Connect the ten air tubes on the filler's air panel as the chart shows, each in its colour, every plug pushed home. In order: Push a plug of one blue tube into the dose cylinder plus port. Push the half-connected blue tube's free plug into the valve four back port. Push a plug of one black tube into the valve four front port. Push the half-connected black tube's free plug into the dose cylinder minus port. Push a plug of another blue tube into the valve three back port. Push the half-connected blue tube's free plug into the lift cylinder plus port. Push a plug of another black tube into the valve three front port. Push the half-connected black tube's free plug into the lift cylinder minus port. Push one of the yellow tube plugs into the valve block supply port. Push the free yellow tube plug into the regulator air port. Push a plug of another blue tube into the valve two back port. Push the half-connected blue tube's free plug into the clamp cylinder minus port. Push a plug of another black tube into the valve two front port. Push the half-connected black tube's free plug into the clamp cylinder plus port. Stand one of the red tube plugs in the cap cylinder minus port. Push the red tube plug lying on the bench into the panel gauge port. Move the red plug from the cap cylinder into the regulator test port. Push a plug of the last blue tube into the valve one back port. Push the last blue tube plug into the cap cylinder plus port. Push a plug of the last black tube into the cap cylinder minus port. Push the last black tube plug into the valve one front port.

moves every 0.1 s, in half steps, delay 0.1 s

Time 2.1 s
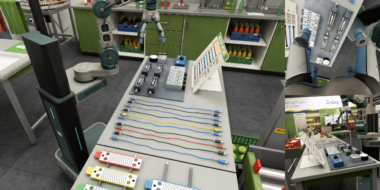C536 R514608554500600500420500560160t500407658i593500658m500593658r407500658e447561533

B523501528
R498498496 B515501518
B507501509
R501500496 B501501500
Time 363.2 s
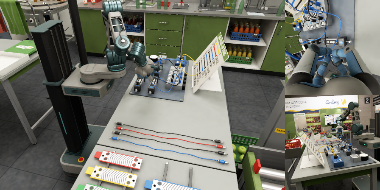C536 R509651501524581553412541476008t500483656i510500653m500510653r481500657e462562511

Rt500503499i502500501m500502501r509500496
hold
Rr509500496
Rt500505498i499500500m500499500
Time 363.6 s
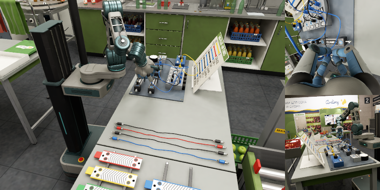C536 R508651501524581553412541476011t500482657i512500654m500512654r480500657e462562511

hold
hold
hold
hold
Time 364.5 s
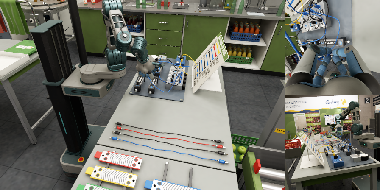C536 R512645500519588543410533472011t500482657i512500654m500512654r480500657e462561519

R545452462456502520500t500508497i494500497m500494497r515500493
R527472462462504517500t500509496i493500496m500492496r517500492
R515484460465504516500t500510495i491500495m500491495r519500490
R511490460467504515500t500511494i490500494m500490494r521500489
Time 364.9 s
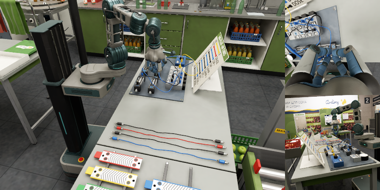C536 R520636491506599514406510468008t500483656i510500653m500510653r480500658e462561526

R500500465467504515500
R492508467466504517500t500510495
R487512466466502517500
R484526464460502522500
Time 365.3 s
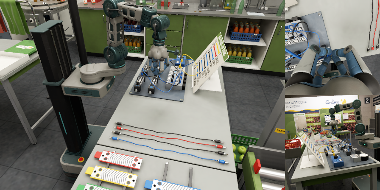C536 R520636483496600492405493470006t500484656i510500653m500510653r480500658e465561529

R472548458450504529500
R463568462441504535500
R463584471439502536500
R468588483446500531500
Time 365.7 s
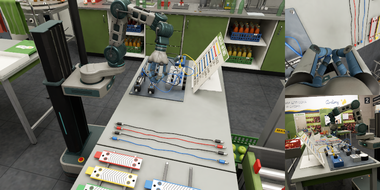C536 R514647474476588458408466480006t500485656i510500653m500510653r480500658e478565532

R478586495456498524500
R485576500467498519500
R490562502478500514500
R494542501486500508500
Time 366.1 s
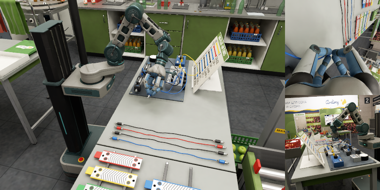C536 R510663472464568436415448493006t500485656i510500653m500510653r480500658e495574536

R497518499t500508496i494500496m500494496r518500491
Rt500504499i499500500m500499500r512500495
Rt500503499i501500500m500501500r510500495
hold
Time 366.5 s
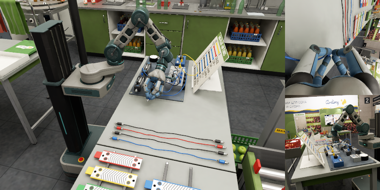C536 R510667472463564433416446495008t500484656i511500654m500511654r479500658e497576536

R497508499
R497522499r511500495
R500530500
R500532500
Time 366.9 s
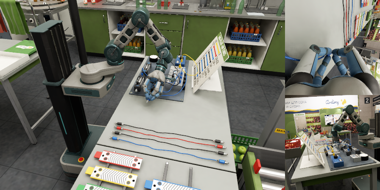C536 R509670472463564433416446495009t500484656i512500654m500512654r479500658e499577536

R498532501
R497530499
R499522498t500502499i500500501m500500501r509500496
R500510500t500497500i506500502m500506502r503500498
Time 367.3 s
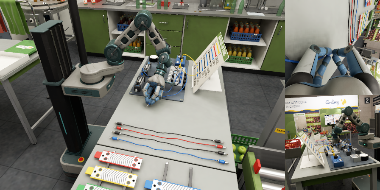C536 R509676472462564433416446495009t500484656i512500654m500512654r479500658e502581535

Rt500491501i513500503m500513503r496500499
Rt500491501i514500503m500514503r494500500
Rt500492501r493500500
Rt500496500r493500500
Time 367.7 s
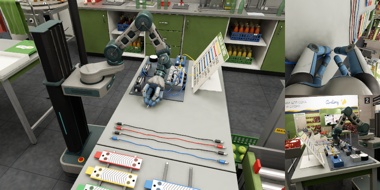C536 R509677472463564433416446495030t500475657i524500657m500524657r477500657e502581535

Rt500499500r494500500
Rr495500500
R502492504r495500501
R502476504
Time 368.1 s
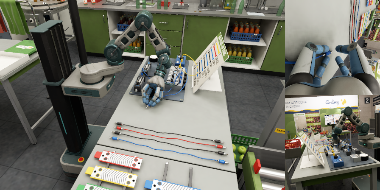C536 R509677471463564433416446495035t500473657i527500658m500527657r473500657e502580535

R497456508
R491444513r502500500
R483446521r503500500
R478458530
